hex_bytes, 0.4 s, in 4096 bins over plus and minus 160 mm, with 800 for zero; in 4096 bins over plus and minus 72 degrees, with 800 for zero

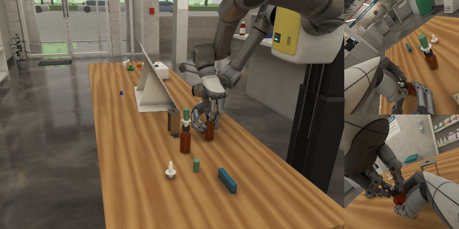R 145 446 976, 26 47 -84, -95 0 -30, 31, tips 14 25 134, 25 71 135, 7 74 135, -11 72 131. L 147 401 975, 0 100 1, -41 -1 91, 19, tips 15 -32 134, 25 -67 135, 6 -66 134, -11 -47 60. Base. Camera 500, 1 38 93, 100 -1 0

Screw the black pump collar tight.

800800800800800800D878008008008008008008008008008008008007F17FE7FD8007FD9E0F757F37FF80180181280080B7F4804800800800800800800
